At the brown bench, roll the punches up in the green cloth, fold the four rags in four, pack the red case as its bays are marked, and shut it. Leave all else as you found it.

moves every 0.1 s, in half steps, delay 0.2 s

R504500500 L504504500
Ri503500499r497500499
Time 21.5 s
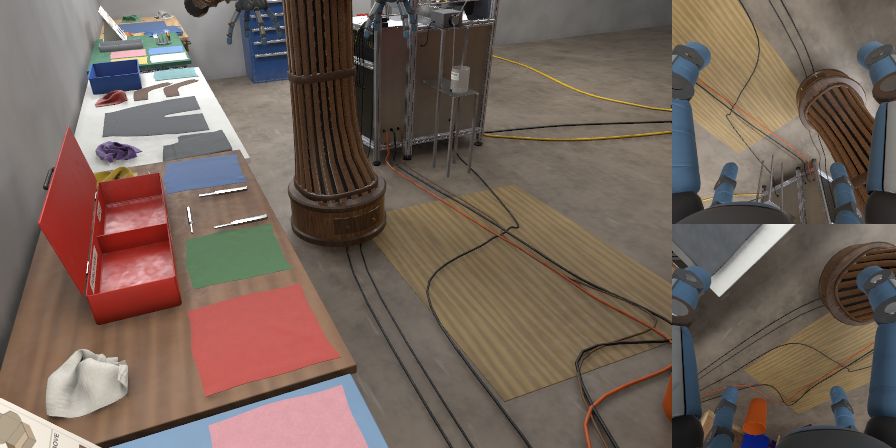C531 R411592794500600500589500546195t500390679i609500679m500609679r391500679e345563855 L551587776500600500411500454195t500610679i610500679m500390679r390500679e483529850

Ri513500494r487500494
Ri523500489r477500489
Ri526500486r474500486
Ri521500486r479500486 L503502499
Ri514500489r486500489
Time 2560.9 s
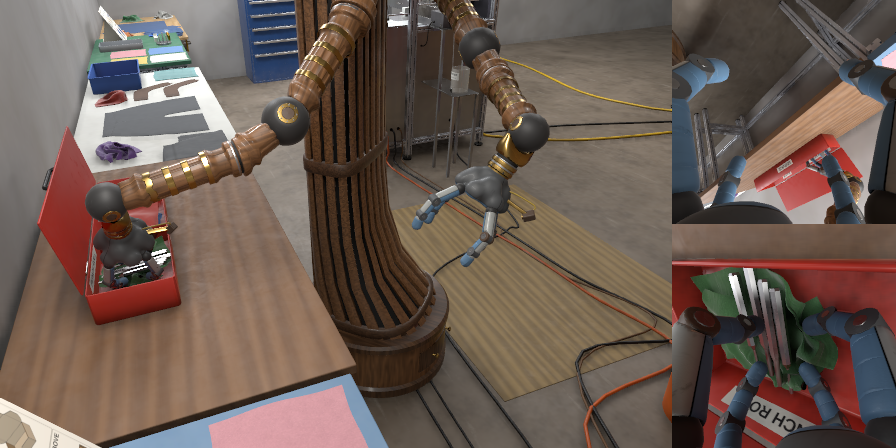C531 R367677506484588544455533417066t500457678i543499678m499542678r457500678e468590523 L558651490443581485529502404159t500589679i590500679m500410679r410500679e594571603

R503498497t500495504i508500505m501507505r493500505
R501498498502500501500t500493506i511500508m501512508r489500508
R501500498t500495505m500511507
R503500499t500502499i496500499m500497499r504500499
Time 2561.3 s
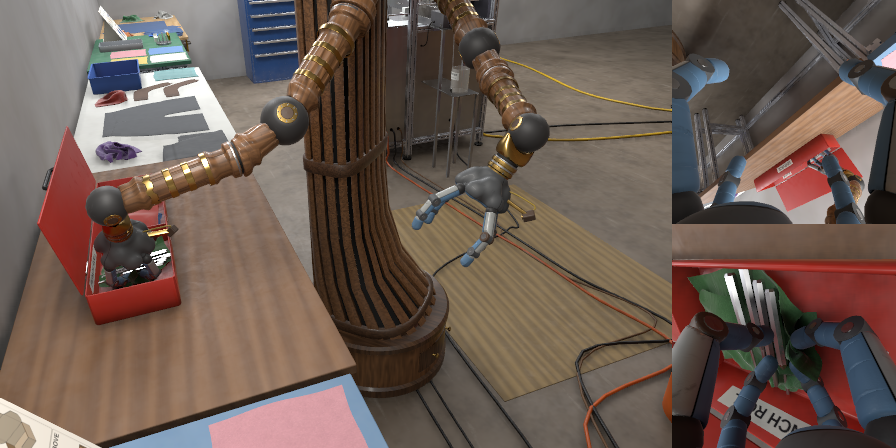C531 R367678505483588545455534417033t500471674i524500672m500524671r477500672e468590523 L558651490443581485529502404159t500589679i590500679m500410679r410500679e594571603

R503500497t500501500i501501501m500501501r500500501
R503502497502500501500t500504500i498501501m500498501r503500501
R503500497t500502502
R503502499t500503500i498501501m500498501r504500500
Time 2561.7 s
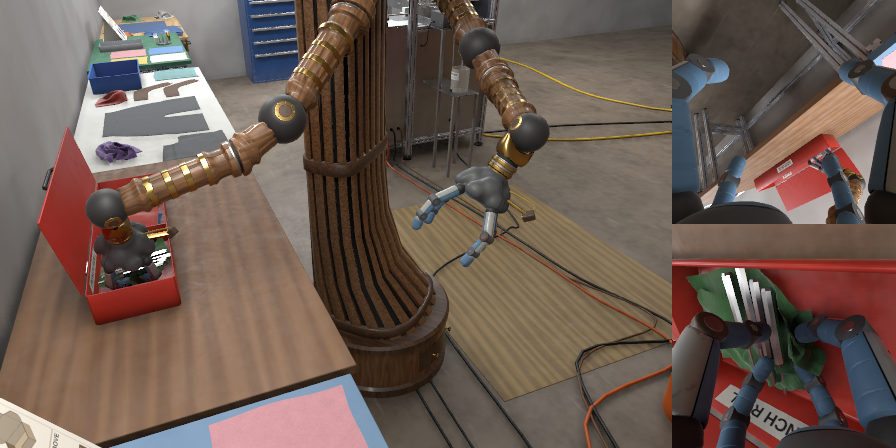C531 R368678504483587546455535418045t500466678i531499677m500531677r469500678e467589523 L558651490443581485529502404159t500589679i590500679m500410679r410500679e594571603

R503502499500500500500t500504500i497501501m501498501r504500500
R503502499502500501500t500505500i497502501m501497501r505500500
R503504497t500504500i497502501m502497501r505500500
R503504499t500505500i496502501m502497501r505500500
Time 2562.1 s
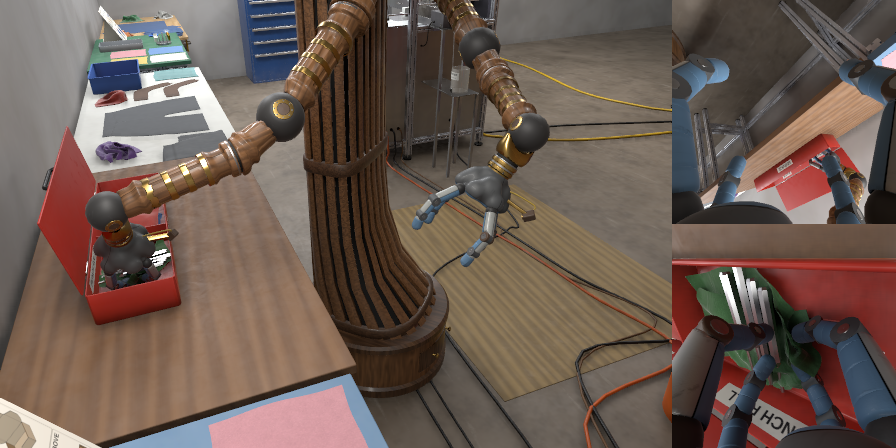C531 R368679503483586547455536418037t500471679i527498678m498528678r472500679e466588523 L558651490443581485529502404159t500589679i590500679m500410679r410500679e594571603

R503502499500500500500t500505500i496503501m503496501r505500500
R503502499502500501500t500505500i496503500m503496501r505500500
R503504499t500505500i496503500m503496500r505500500
R504504500t500505500i495503500m503495500r506500500
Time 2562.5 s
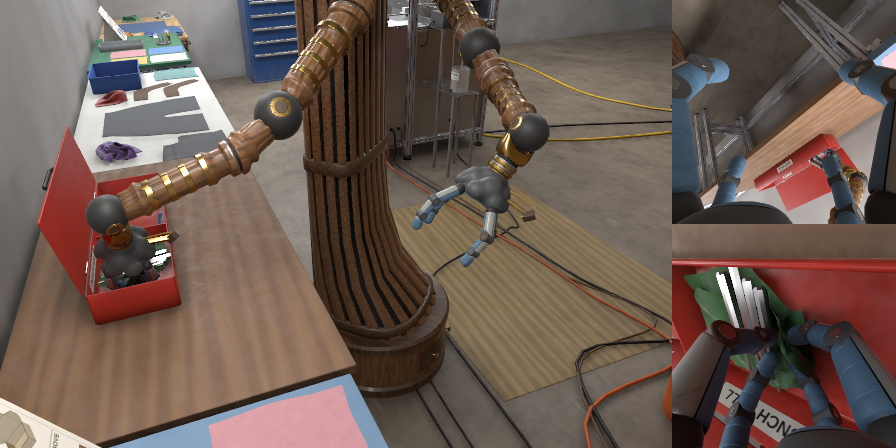C531 R369679501482586548454536419026t500477679i522497679m497523679r478500679e464587523 L558651490443581485529502404159t500589679i590500679m500410679r410500679e594571603

R504504500500500500500t500505500m503496500
R504504500502500501500t500505500i496503500m503496500r505500499
R504502500t500504500i496503501m503496501
R504504500t500506500i496503501m503496501r506500500
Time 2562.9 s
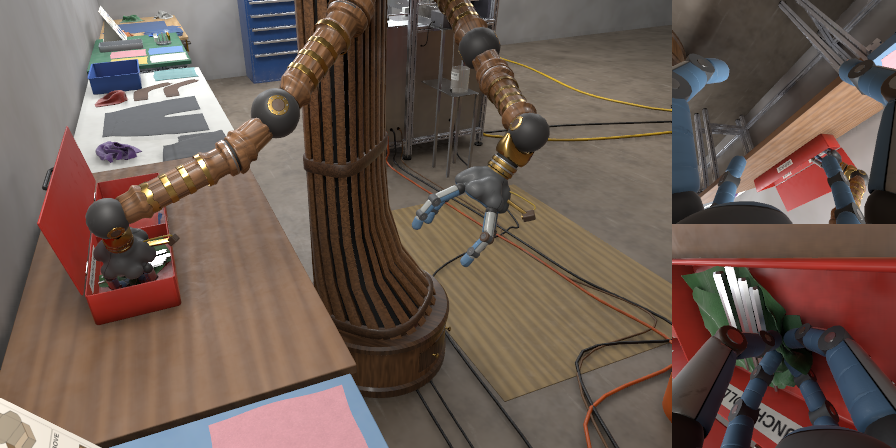C531 R369680500482585549454537419014t500483679i516497678m497517678r484500679e463585523 L558651490443581485529502404159t500589679i590500679m500410679r410500679e594571603

R502506501t500506499i495503500m503495500
Rt500503499m504494500r508501499
Rt500507496i494504497m504495497r509501495
R502508505t500517491i482504489m504482489r521501487
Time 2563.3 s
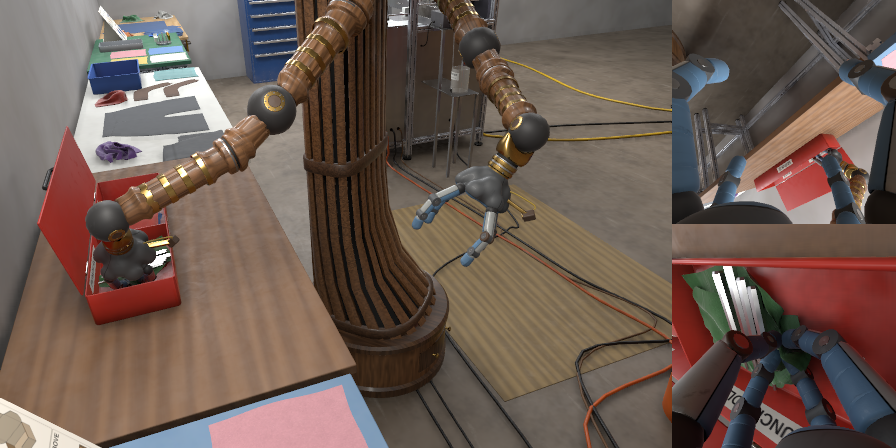C531 R369680500482585550454538420010t500484681i514496680m496514680r484499682e461584523 L558651490443581485529502404159t500589679i590500679m500410679r410500679e594571603

Rt500525486i471505481m504472481r532502478
Rt500528483i466505476m504467477r537502474
hold
hold
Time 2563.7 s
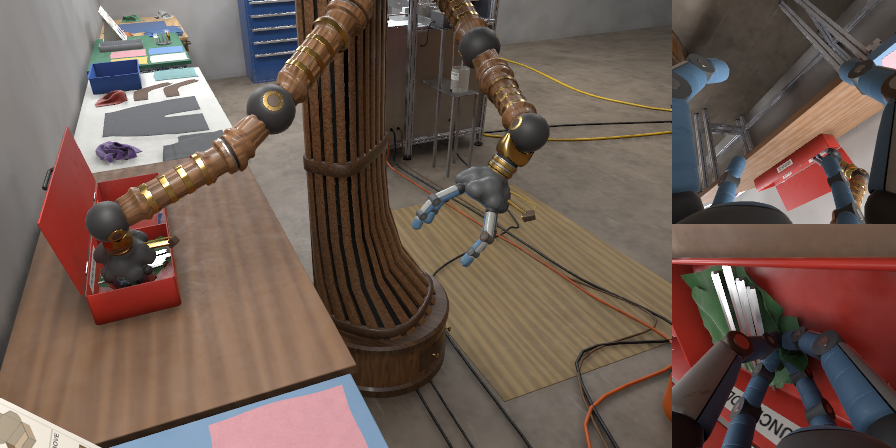C531 R369680499482585550454538420006t500486680i512496679m496512679r486499681e461583523 L558651490443581485529502404159t500589679i590500679m500410679r410500679e594571603

R504500501496498499500
R504496500491498496500
R503492497487500495500
R504490495485500494500
R503490497489500496500
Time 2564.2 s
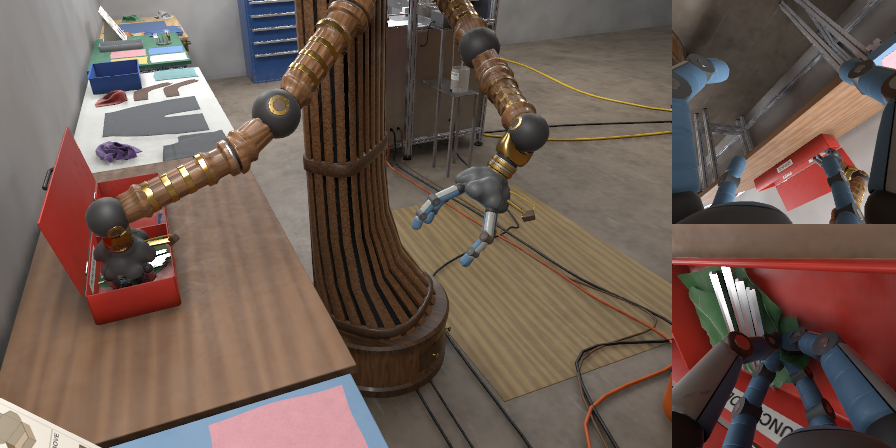C531 R369680499483587546455535418006t500487680i511497679m496512679r487499681e464586522 L558651490443581485529502404159t500589679i590500679m500410679r410500679e594571603

Rr530501477
hold
hold
hold
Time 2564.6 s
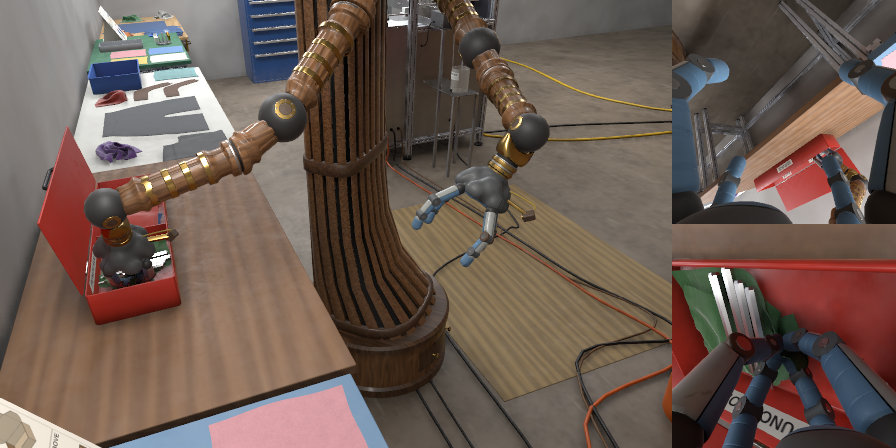C531 R370679498485590542455531416002t500489679i511498679m497511678r492499678e467588521 L558651490443581485529502404159t500589679i590500679m500410679r410500679e594571603

R502496494489500496500
R505496487479500492500
R507494486475500493500
R508494484473500492500e512500490
R508496484474498490500
